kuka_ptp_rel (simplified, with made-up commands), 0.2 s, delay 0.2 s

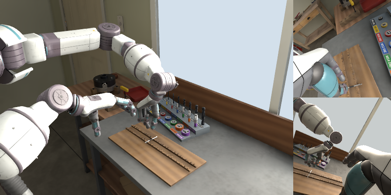R joints 92 34 -74 126 -134 52 -134, 578 162 281, 12 38 -92, 58 73 37, 119, tips 21 -14 152, 30 130 154, 6 130 154. L joints 110 66 -103 98 -79 98 17, 584 448 97, 14 -15 -98, 97 -19 17, 0, tips 22 -43 153, 24 -72 154, 8 -55 92. Torso joints 477. Base. Camera 1068 -556 790, -40 81 -44, 91 42 -5

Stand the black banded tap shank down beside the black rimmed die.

R: PTP_REL {A1 -0.02, A2 0.07, A3 0.01, A4 0.00, A5 0.04, A6 -0.07, A7 -0.04}
L: PTP_REL {A1 -0.78, A2 -1.61, A3 -0.52, A4 -1.44, A5 -0.29, A6 0.96, A7 0.37}
L: GRIP(3.2)
